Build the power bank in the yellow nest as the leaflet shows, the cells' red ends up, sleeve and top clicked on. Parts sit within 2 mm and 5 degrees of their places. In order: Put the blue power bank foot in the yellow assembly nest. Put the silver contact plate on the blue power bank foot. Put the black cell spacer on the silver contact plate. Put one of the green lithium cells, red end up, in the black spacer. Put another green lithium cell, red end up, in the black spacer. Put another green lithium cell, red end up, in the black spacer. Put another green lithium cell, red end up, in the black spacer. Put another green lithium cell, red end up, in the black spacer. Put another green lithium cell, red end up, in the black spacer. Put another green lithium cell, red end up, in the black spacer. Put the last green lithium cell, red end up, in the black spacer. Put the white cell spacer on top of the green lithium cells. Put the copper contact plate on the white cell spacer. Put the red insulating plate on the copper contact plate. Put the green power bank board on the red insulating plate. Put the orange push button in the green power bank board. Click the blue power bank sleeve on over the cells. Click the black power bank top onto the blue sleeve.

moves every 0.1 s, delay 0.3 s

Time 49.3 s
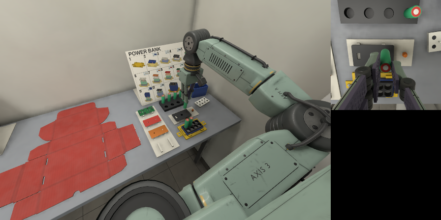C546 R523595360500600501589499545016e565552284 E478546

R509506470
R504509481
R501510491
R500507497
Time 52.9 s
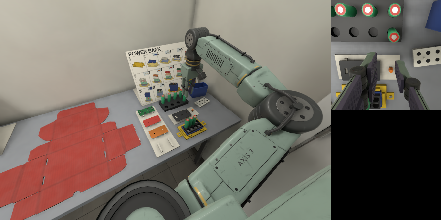C546 R525597377500600499589500545026e559554296 E478546

hold
hold
hold
R500506500
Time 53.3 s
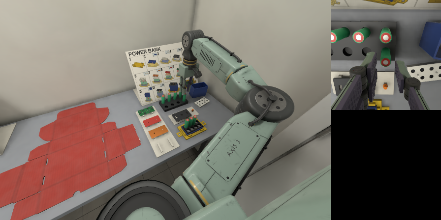C546 R524601385500600500589500545026e555557302 E478546

R500511500
R500511500
R500508500
hold
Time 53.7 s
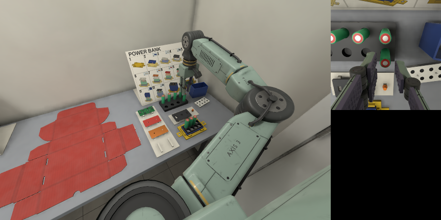C546 R524602385500600500589500545026e555557302 E478546

hold
R500500499500500500486
hold
hold
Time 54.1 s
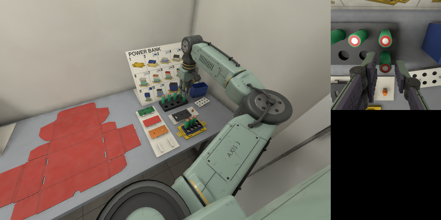C546 R524605385500600500589500545026e556559302 E478546

hold
hold
hold
R500500500500500500494
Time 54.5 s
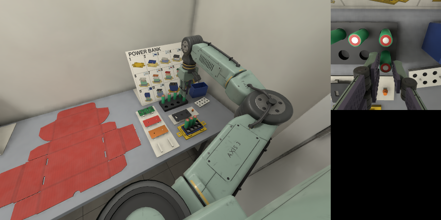C546 R524605385500600500589500545017e556559302 E478546

hold
hold
hold
hold
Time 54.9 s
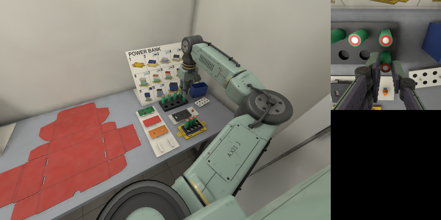C546 R524605385500600500589500545016e556559302 E478546

R500491500
R501483499e497489499
R503481490e502487492
R506483478e511490481
R510487466e519493470
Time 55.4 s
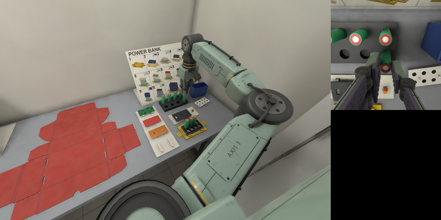C546 R524604385500600500589500545016e556559302 E478546

R513492457e522496464
R514495453e523498459
R513496453e520498459
R513496455e517500460
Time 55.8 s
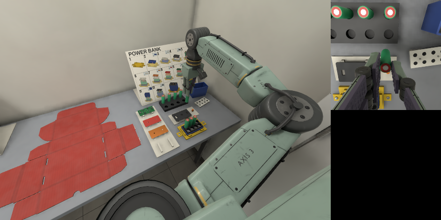C546 R527596374501600501589499545016e560554294 E478546

R513497455e515501459
R510501460e512503464
R506506468e510506471
R502510481e506506483
